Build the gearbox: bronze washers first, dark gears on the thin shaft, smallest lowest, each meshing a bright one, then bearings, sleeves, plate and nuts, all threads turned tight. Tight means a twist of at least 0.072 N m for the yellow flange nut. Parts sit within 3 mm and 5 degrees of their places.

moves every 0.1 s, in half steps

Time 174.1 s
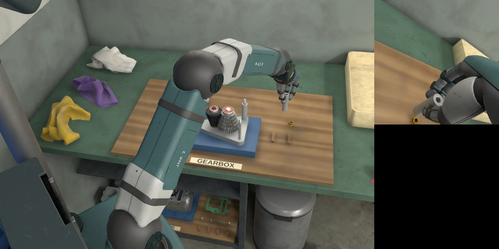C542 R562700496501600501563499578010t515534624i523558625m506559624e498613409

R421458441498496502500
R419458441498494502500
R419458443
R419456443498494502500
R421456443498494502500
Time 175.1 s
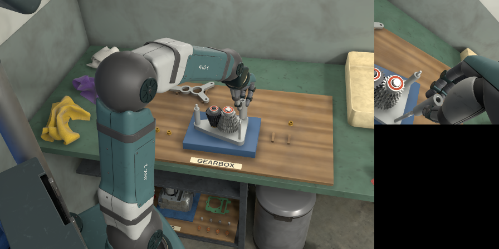C542 R526683469500600501555499583010t515534624i523558625m506559624e470592377

hold
hold
hold
R498506502500498500500
R498510504
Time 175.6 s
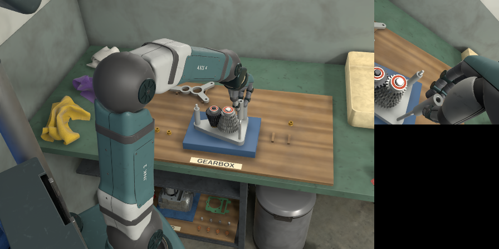C542 R525683469500600500555500584010t515534624i523558625m506559624e469592376

R498514504
R500518502
R500530498t500513496m500495499
R500540500
R500554500
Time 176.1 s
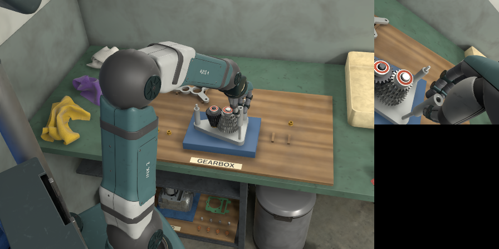C542 R525691469500600500554500584010t514534623i523559625m506559625e471592379

R500562500
R500560500
R500552500
R500538500
R500524502t501512496i499494498m500495497
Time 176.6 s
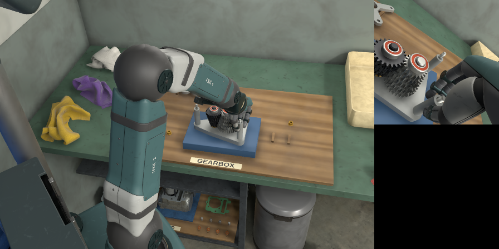C542 R525704469500600500555500584010t514534624i523558625m506559625e475595386

R500512500
hold
hold
R500498502t502510497i499496498m500496498
R500494502t500503499i500498499m500499499
R500484502t500499500i500501500m500501500
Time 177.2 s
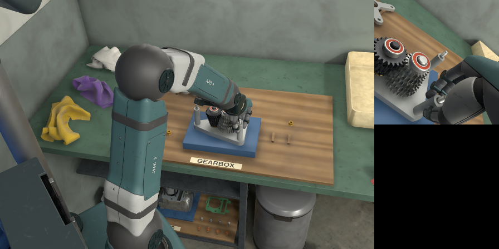C542 R525704469500600500555500584011t514533624i524558625m506560624e476595386

R498470504t500497500i500503500m500503500
R491456520500496500500t500496500i500506500m500505500
R482446539500492500500t501494500i500508500m500507500
R468458564500488502500t502494500
R457478586502486502500t502497501i500504501m501503501
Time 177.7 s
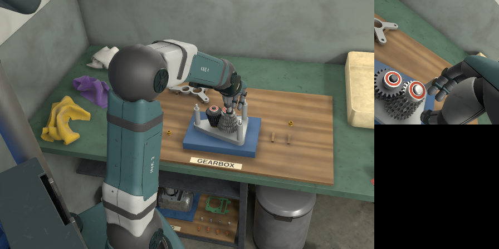C542 R520694479499600500549500587026t515525624i524566625m506567625e473594385

R450496597502484502500t501500501
R448504599502486502500t500501500
R449516595502486502500
R451526593502488502500
R453534593502488502500
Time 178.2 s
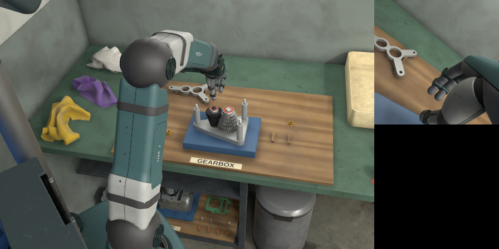C542 R508697504497600501538500593027t515526624i524567626m507567625e475600401

R455536588502490502500
R469524554
R485510521502498500500
hold
hold
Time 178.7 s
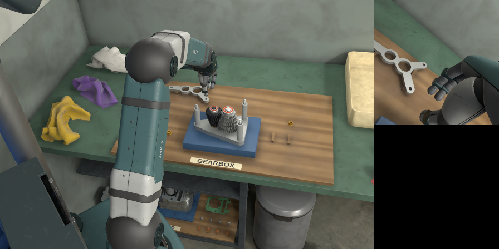C542 R503701514497600501534500594027t515526624i524567626m507567625e476606411

hold
Rt500496501i500506501m499496498
Rt500485502i498518502m498484486
Rt500473501i497530500m499479469
Rt500469499i493530498m500481458
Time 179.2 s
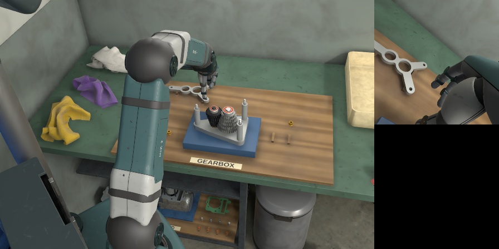C542 R503701514497600502534500594047t515507626i522590627m505548603e475606411

Rt500475497i494521496m501492465
Ri495510497m501497483
Rm501499494
Rm500500496
hold
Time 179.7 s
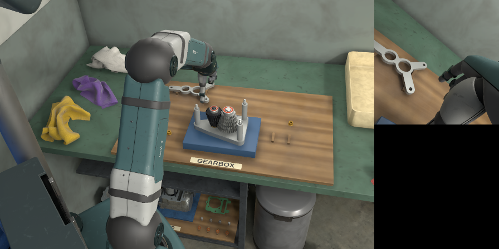C542 R503701514497600502534500594071t515488623i516605624m506543575e475606411

hold
hold
hold
R484516535500496500500t500509501i499485501
R466532572500492502500t500511501i499482501
R455544592500492502500t500515501i500484501
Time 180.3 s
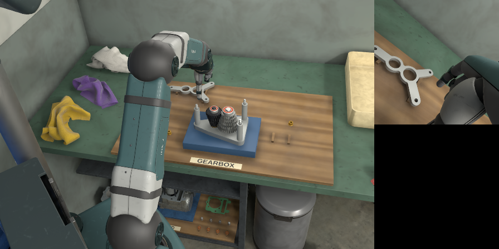C542 R498705523496600501531500595055t515497624i515590625m506544574e475610416

R455540592502492502500t500512500i500486500
R455538588502492502500t500512500i500486500
R457540584502494502500t500513500i500487500
R466540564502496502500t500512500i500495500
R476534543502496500500t500511500i500496500
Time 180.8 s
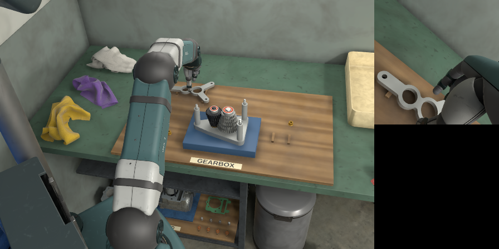C542 R488716543494600501525501597029t515516624i515575625m506543574e474627433

R487518521t500499500
R496506508t500503499i501491499m500500498
Rt500499500i500499500m500500501
Rt501508499i501495499m500500499
Rt500503500i500503500m500500501
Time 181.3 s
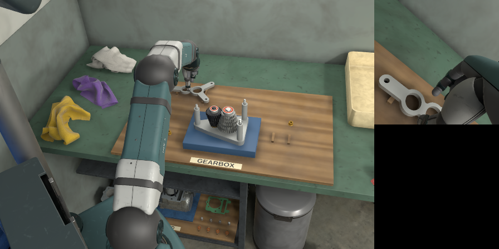C542 R487717545494600501524500597021t515520624i516570625m506543573e473631435

Rt500504500i500497500
Rt499499501i499503501
Rt500503500i500497500
Rt500499500i500502500
hold
Rt500499500
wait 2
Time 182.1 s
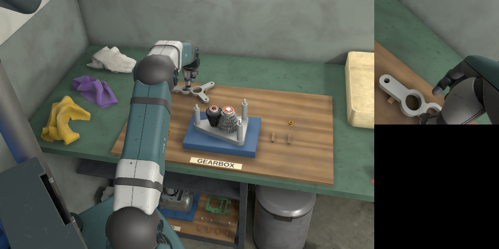C542 R487717545494600502524500597021t515521624i516572625m506543574e473631435

R500514498
R500526498
R500530498
R500522500
R500516500
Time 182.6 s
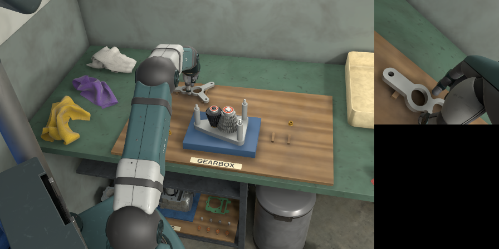C542 R487723545494600502524500597021t515521624i516572625m506543574e473633436

hold
R500504500
hold
hold
hold
Rt500505500i500496500
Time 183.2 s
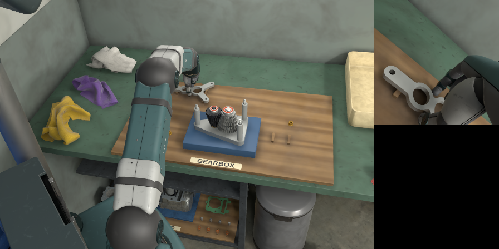C542 R487724545494600502524500597021t515521624i516572625m506543574e474633437

hold
Rt500505500
Rt500504500i500496500
Rt500504500
Rt499504500i499496500
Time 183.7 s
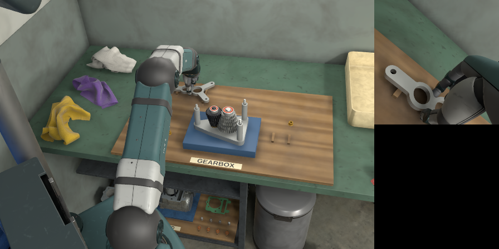C542 R487724545494600502524500597012t515528624i516567625m506543574e474633437

Rt500501500i500496500
Ri499500500
Rt501512497i501489497m500500499
Rt502525491i503478491m500500497
Rt504533486i506469486
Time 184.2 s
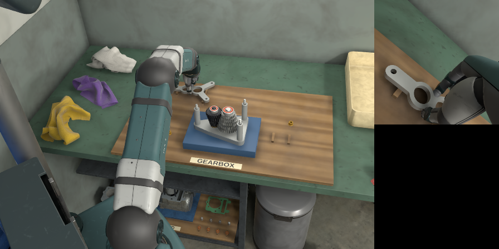C542 R487724545494600501524500597008t515531624i515564625m506543572e474633437

Rt503530487m500500497
R498498500500496496500t503530487m500500497
R498498500499486490500m500500497
R496498500497478486500m500500497
R496500500497476484500
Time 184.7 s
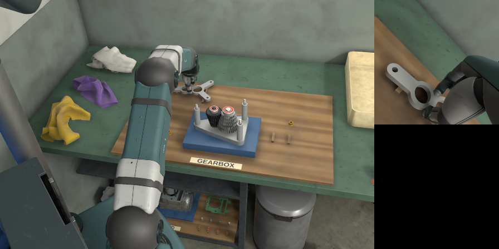C542 R487724545500600500516500599007t516532624i515564625m506543568e473633437

R496500500499476484500m500500497
R498500500499476482500
R498496500499482486500m500500497
R500488500500490494500
R500482498500498498500
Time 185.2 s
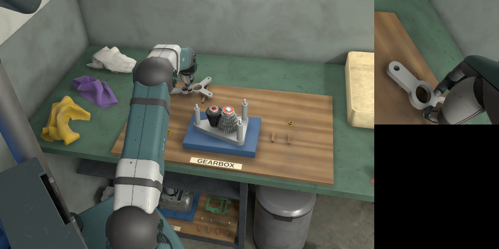C542 R487722545513599501498500600007t516532624i515564625m506543564e472633437

R500480498m500501499
R502476496
R505466490
R512458473500502500500
R521454449500504500500
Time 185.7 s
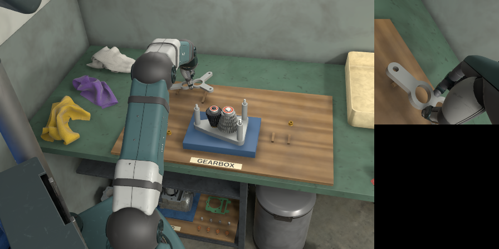C542 R488714541513599500500500600007t516532624i515564625m506544563e472628433

R530450430500506500500
R535448418500508500500
R537450414500510500500
R535452414498510500500
R537452414498510500500
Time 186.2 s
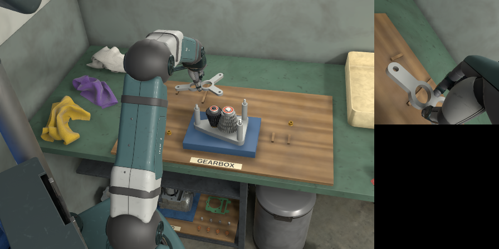C542 R496703522513599500506499600007t516532624i515564625m506544563e473610417

R537452412498510500500
R539456410498512500500
R541464408498512500500
R541476408498514500500
R541484410498514500500
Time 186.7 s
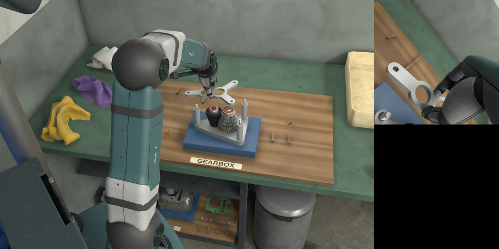C542 R506693497512599499518499598007t516532624i515564625m506544563e473598397

R537488420498512500500
R530492436498510500500
R520496459498506500500
R511498483
hold
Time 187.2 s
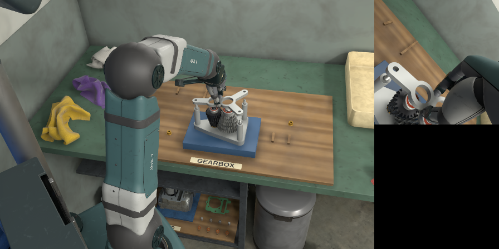C542 R511691485512599497524500597007t516532624i515564625m506544563e471595387

hold
hold
R502498498
hold
R502498498500502500500
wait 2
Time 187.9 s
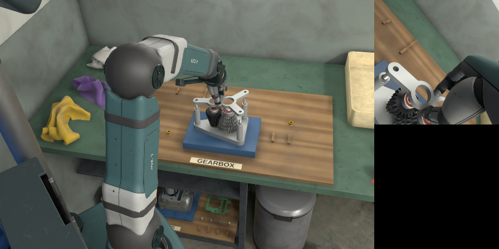C542 R511691485512599497524500597007t516532624i515564625m506544563e471595387

hold
R500502498500498498500t502530487i506470486
R498506496
R498510496
R500512498
R502512500
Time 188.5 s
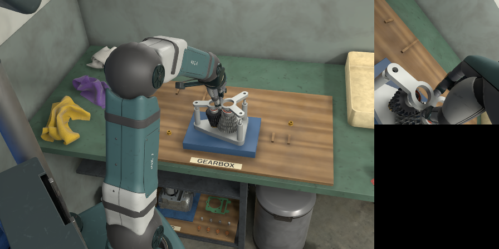C542 R511693484513599497523500597007t515532624i515564625m506544563e472595388

R500512500
R500512500
R502514500
R502514500
R502512500
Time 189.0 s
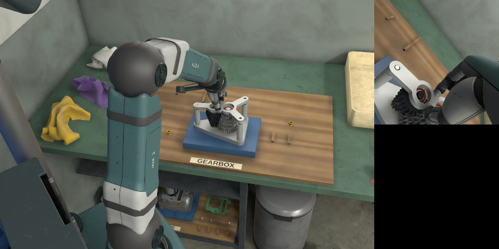C542 R511697485513599497523500597007t515532624i515564625m506544563e472595390

R500512498
R502514498
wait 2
R500504500
hold
Rt501523491i504477491
R500502500t500508498i501492498
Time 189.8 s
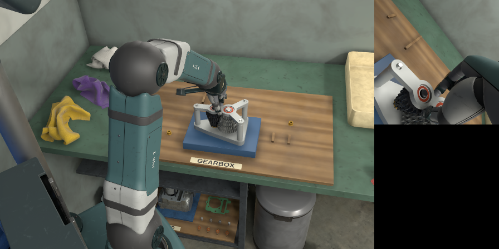C542 R511699484513599497523500597007t515532624i515564625m506544563e473596391

R500498500t500499500i500501500
R500486500t500497500i500503500
R496472502t500495500i500504500
R470464506502500504500t500493500i500506500m500499505
R447466513504500508500i500504500m500500506
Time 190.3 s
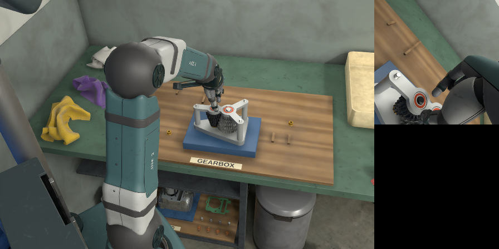C542 R507693485511599498523499597017t515526624i515570625m506544566e471595388

R457480512i500501500m500500506
R482492505502500504500m500500506
Rm500500502
Rm500500502
R498500502500500500500m500500502
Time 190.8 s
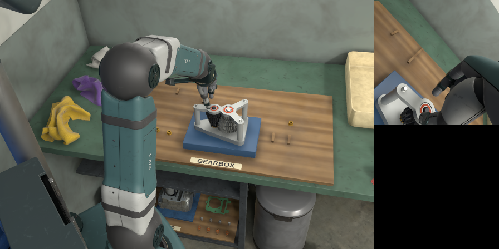C542 R503691486509600499524499597019t515523624i515570625m506544571e470594387

hold
R478504507502500504500t500502500i500498500m500500502
R435508518503502510500t501512498i502489498m500500499
R406522525505502516500t500504500i500497500m500500501
R398542524505500516500t501514497i502487497m500500499
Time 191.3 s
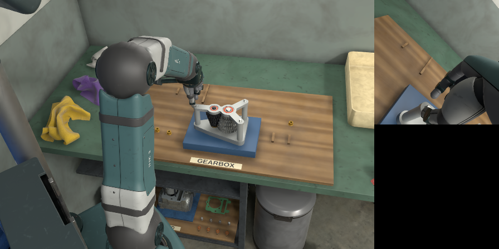C542 R490695490501600501524498597009t516530623i516565624m506543573e468594388

R403560519505500516500t500500501i499500500m500500501
R405570515503500516500t501508498i501492498m500500498
R407572511503502516500t499492502i498508502m500500502
R409572509503500516500i499507502
R420564504501500514500
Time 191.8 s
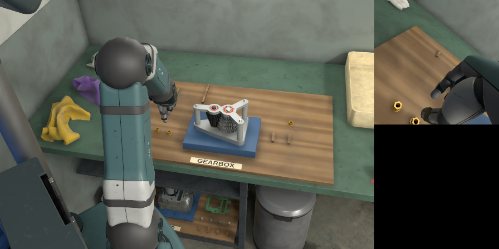C542 R466713494487599504525499597011t515528624i515566625m506543574e465598399

R438552501501500510500
R460534500502500506500
R480516499
hold
hold
hold
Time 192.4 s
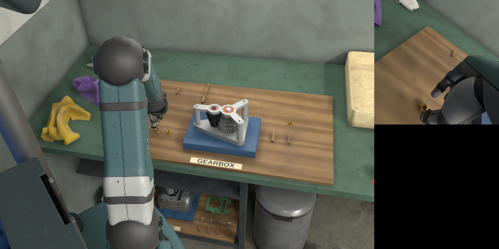C542 R459719494483599504525500597014t515526624i515567625m506543575e462601405

hold
hold
R500500502
hold
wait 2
R500514502
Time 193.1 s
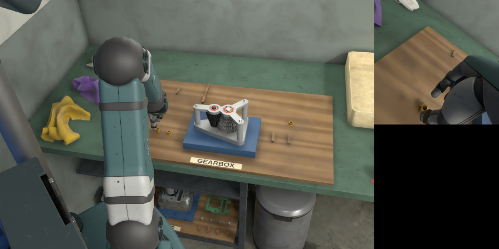C542 R459719494483599505525500597014t515526624i515567625m506543575e462601405

R500526504
R500530502
R502522500
R502514500
R500508500
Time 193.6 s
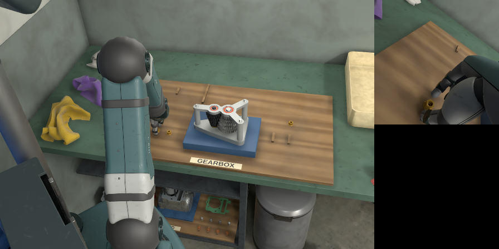C542 R459725495483599504525500597014t515526624i515567625m506543575e462604409

hold
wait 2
R500502500t501506500i500495500
hold
Rt500506500i500495500
Rt500505500i500495500
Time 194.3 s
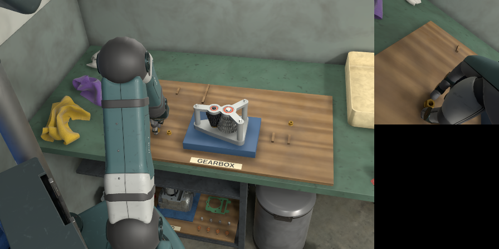C542 R459725494483599504525500597008t515531625i515563625m506543575e462604410

Rt500505500i500495500
Rt500506500i501495500
Rt500506500i501494500
Rt500504499i500497499
Rt501508497i501494497m500500498
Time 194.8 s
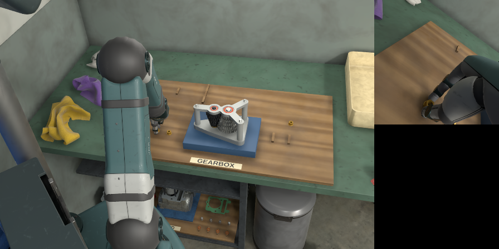C542 R459725494483599504525500597003t515533626i516558626m506543575e462604409

Rt501510497i501492497m500500497
R500500500i501493498
R500494500t500510497i501492498m500500497
R500486500t500508498i501493498m500500497
R500482500t500505498i501495498m500500497
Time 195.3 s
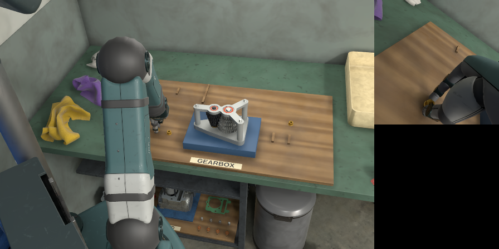C542 R459724494483599504525500597001t515535625i516558626m506544571e462603409

R502476500t501504499m500500497
R504468500500502500500m500500497
R516456497500504500500t501505499m500500498
R534444494500508500500
R555438491500512500500
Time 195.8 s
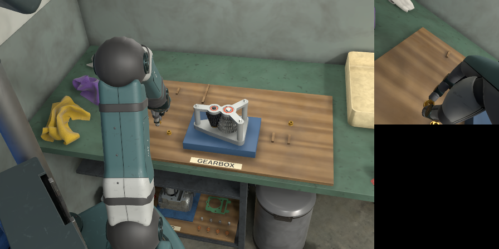C542 R461715494483598505527500596002t515534625i516558625m507544567e463599401

R571436492500516500500
R579434492500518500500
R581434491500518500500
R579438488500518500500t501507498m500500501
R579442484498516500500t502508498i501494499m500501500
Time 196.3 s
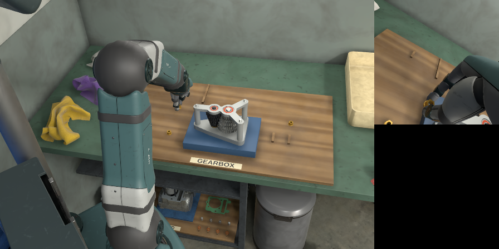C542 R481697492484598508542500591002t515534625i516558625m507544567e466595390

R571458486498514500500m500500499
R559484487500512498500t502508498i501492498m500500498
R539504492500508500500t501507498m500500498
R518506495t500504499i500495498
Rm500500501
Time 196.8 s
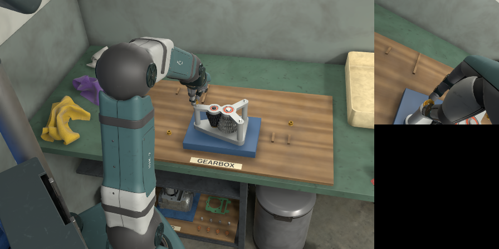C542 R493692489484598509550500586002t516534625i516558626m507544566e468594387

Rt501505499
R502500500m500500502
R502500500
hold
R502500500
hold
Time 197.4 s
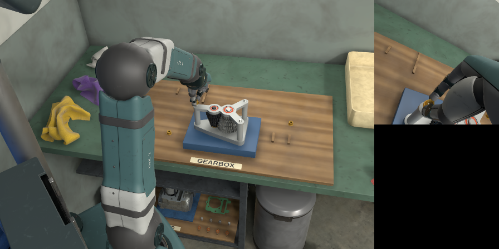C542 R494692489485598509550500586002t516534625i516558626m507544567e468594387

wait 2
R502502498
R502504498
R502506498500500500500
R500508498
R500508500
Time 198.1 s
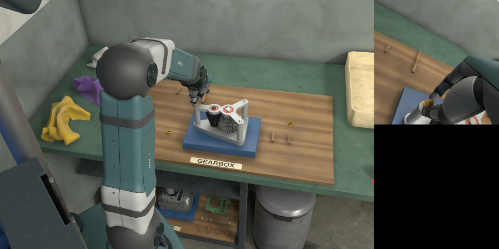C542 R494694489485598509551500586002t516534625i516558626m507544567e468594387

R500508500
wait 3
Rt500503499i501498499
Rt499500500i500499500
Rt500498500i500502500
Rt500496500i499504500
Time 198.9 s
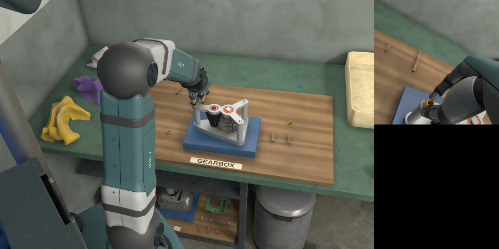C542 R494695489485598509551500586004t516533625i516560626m507544568e469594388

Rt500492500i499508500m500500502
Rt499494500i499507500
R500500500i500504500m500500502
Rt499500500m500500502
Rt500501499
Rm499500502
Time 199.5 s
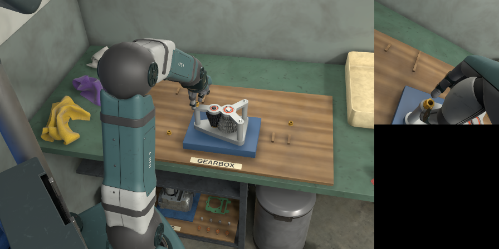C542 R494695489485598509551500586013t515527625i515566626m507544571e469594388

R500500500500496496500m499500502
R498500502496486492500
R498500502493480488500m500500502
R498500502493478486500
R496500502495478486500
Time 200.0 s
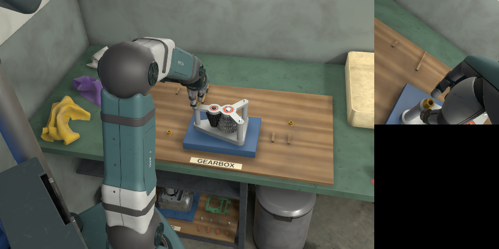C542 R494695489493600503538500593013t515528624i515567626m506544573e469595389

R496500502495476486500m500500501
R496500502495482488500
hold
R500500500500498498500
hold
